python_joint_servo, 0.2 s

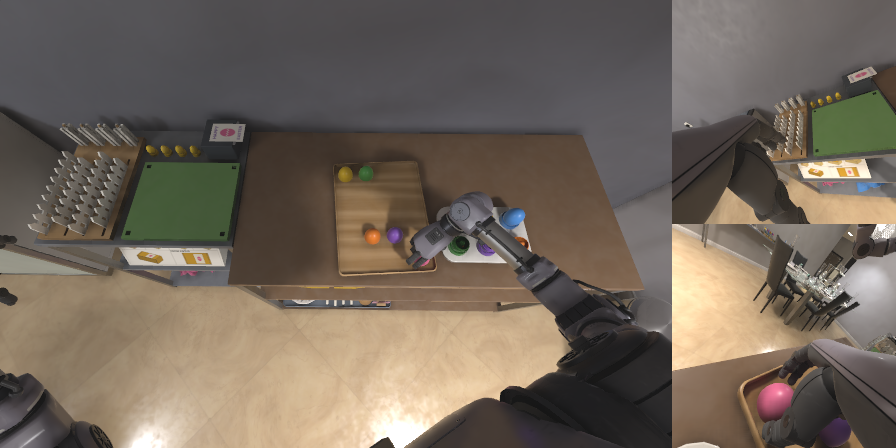R joints -15 40 101 76 -84 -92, 284 -372 31, 0 0 -100, -9 100 0, 58, tips 15 10 125, 24 83 126, 5 83 125, -11 40 66, -27 37 60. L joints 37 28 99 28 -97 4, 594 426 366, 0 0 -100, -100 0 0, 96, tips 15 12 123, 26 -105 124, 5 -106 125, -16 -106 122, -40 -102 103. Torso joints 662. Camera 210 -28 851, 33 -19 -92, -49 -87 0
right.servo_j([-0.256, 0.693, 1.759, 1.322, -1.466, -1.610])
right.gripper.move(0.058)
right.move_thumb(0.015, 0.010, 0.125)
right.move_index(0.024, 0.083, 0.126)
right.move_middle(0.005, 0.083, 0.125)
right.move_ring(-0.011, 0.040, 0.066)
right.move_little(-0.027, 0.037, 0.060)
left.servo_j([0.645, 0.493, 1.720, 0.497, -1.701, 0.071])
left.gripper.move(0.096)
left.move_thumb(0.015, 0.012, 0.123)
left.move_index(0.026, -0.105, 0.124)
left.move_middle(0.005, -0.106, 0.125)
left.move_ring(-0.016, -0.106, 0.122)
left.move_little(-0.040, -0.102, 0.103)
torso.move(0.662)

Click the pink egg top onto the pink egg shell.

right.servo_j([-0.250, 0.678, 1.744, 1.307, -1.469, -1.622])
right.gripper.move(0.044)
right.move_thumb(0.015, 0.018, 0.125)
right.move_index(0.023, 0.075, 0.126)
right.move_middle(0.005, 0.074, 0.125)
